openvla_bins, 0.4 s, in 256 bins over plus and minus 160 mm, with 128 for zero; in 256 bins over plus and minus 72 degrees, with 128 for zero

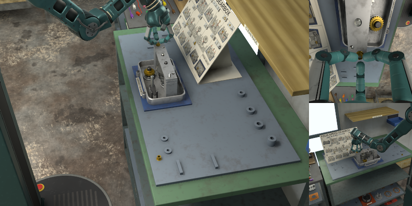R 12 -245 1676, 1 75 67, -96 -18 22, 11, tips 0 -14 139, 12 7 139, -11 6 136. Base. Camera 1941, -1 -75 -66

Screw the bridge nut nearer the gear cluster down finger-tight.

128 134 134 128 92 97 16 128 128 128 127 127 127 128 128 128 128 128 128
